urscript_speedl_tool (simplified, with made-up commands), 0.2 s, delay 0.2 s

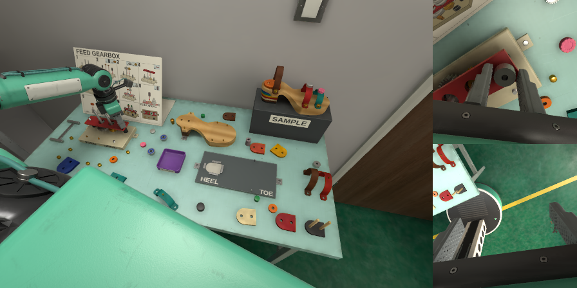R 569 137 130, 0 100 0, 89 0 -46, 110. L -391 581 564, 0 100 0, 57 0 -82, 32. Base. Head 27 52. Camera 659, 0 79 61, 100 0 0

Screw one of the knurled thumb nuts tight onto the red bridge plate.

right: speedl(in_tool([0.000, 0.000, 0.000, 0.00, 0.00, 0.00]), a=5)
right: rq_move(0)
left: speedl(in_tool([0.000, 0.000, 0.000, 0.02, 0.03, -2.10]), a=5)
left: rq_move(181)
set_base([0.000, 0.000, 0.00])
set_head([0.00, 0.00])
